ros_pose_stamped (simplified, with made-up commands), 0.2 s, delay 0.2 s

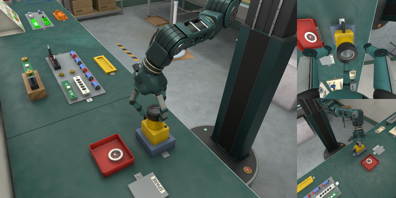R 559 137 153, -13 8 -99, -85 51 16, 65, tips 0 -41 152, 35 20 152, -35 20 152. Base. Camera 853 607 636, -39 -68 -62, -87 49 1
pose: {position: {x: 0.5591, y: 0.1369, z: 0.1530}, orientation: {x: 0.490, y: -0.868, z: -0.068, w: 0.038}}
gripper: {position: 0.0648}
thumb: {thumb_x: 0.0000, thumb_y: -0.0406, thumb_z: 0.1519}
index: {index_x: 0.0351, index_y: 0.0203, index_z: 0.1524}
middle: {middle_x: -0.0354, middle_y: 0.0205, middle_z: 0.1524}
base: {forward: 0.0000, left: 0.0000, turn_left: 0.000}

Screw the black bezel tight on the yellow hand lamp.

pose: {position: {x: 0.5582, y: 0.1359, z: 0.1525}, orientation: {x: 0.504, y: -0.860, z: -0.068, w: 0.040}}
gripper: {position: 0.0591}
thumb: {thumb_x: 0.0000, thumb_y: -0.0366, thumb_z: 0.1519}
index: {index_x: 0.0311, index_y: 0.0182, index_z: 0.1524}
middle: {middle_x: -0.0314, middle_y: 0.0185, middle_z: 0.1524}
base: {forward: -0.0001, left: 0.0000, turn_left: 0.000}
